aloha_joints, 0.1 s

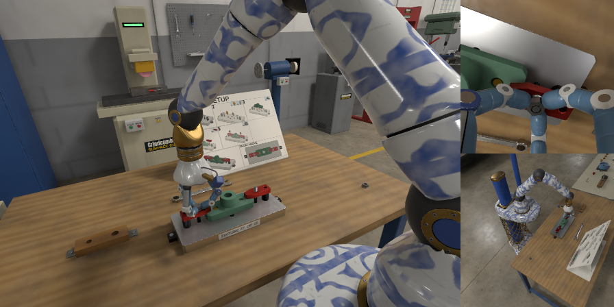R joints -5 37 21 104 -18 43 -44, 489 169 65, -1 0 -100, 19 98 0, 15, tips 0 -17 132, 13 7 133, -12 9 133. Torso joints 582. Base. Camera -12 304 449, 82 -39 -41, -44 -90 -4
[-0.089, 0.641, 0.366, 1.816, -0.311, 0.749, -0.763, 0.10, 0.000, -0.017, 0.132, 0.013, 0.007, 0.133, -0.012, 0.009, 0.133, 0.582, 0.000, 0.000, 0.000]

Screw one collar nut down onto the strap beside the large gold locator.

[-0.184, 0.621, 0.239, 1.818, -0.202, 0.737, -0.344, 0.00, 0.000, -0.007, 0.126, -0.003, 0.000, 0.121, 0.000, -0.002, 0.122, 0.582, 0.000, 0.000, 0.000]
